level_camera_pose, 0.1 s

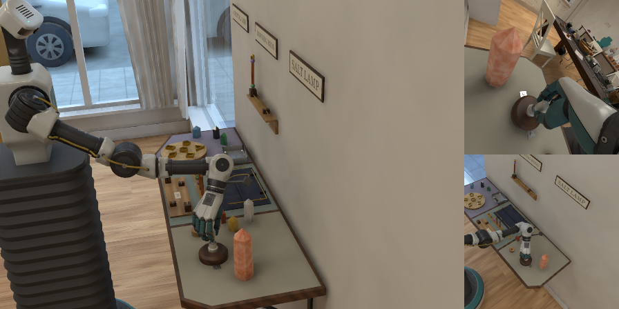R -102 964 1376, 1 100 0, -47 0 -88, 19, tips 14 31 124, 21 64 125, 4 64 125, -13 59 122, -28 60 109. Base. Camera 1049, -2 44 90, 100 4 0
R475741594501600500453500412019t500500500i500500500m500500500r500500500l500500500 B500500500

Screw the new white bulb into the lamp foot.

R475741594499600500468500405031t501493501i500507500m500507500r500510500l500509500
